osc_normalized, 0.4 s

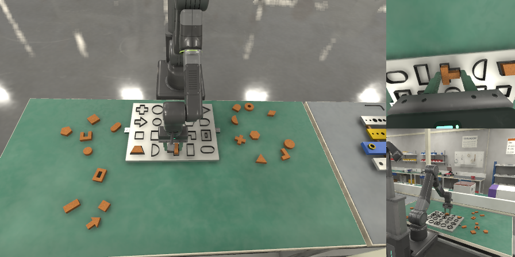R 509 -43 41, -1 0 -100, -1 -100 0, 49. Base. Camera 1004 -47 853, -59 9 -80, 6 100 7

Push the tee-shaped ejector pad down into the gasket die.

[-0.003, 0.002, 0.072, 0.000, 0.000, 0.000, 0.11, 0.000, 0.000, 0.000]
